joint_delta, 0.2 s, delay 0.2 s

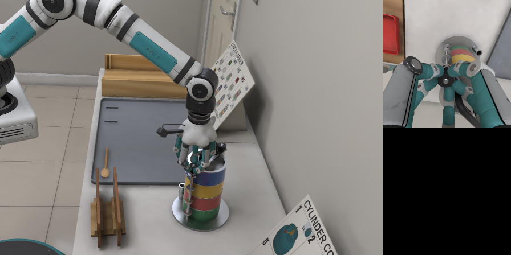R joints 43 37 82 0 60 -66, 510 -423 223, 0 0 -100, 92 40 0, 24, tips 0 -21 144, 17 -8 145, 6 17 145, -9 18 145, -19 -11 146. Torso joints 697. Base. Camera -69 -1286 997, 46 71 -53, 87 -49 9

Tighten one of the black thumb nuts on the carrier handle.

R500500500500500425484t500500501i497503498m501491497r501493497l505507497 B500500500
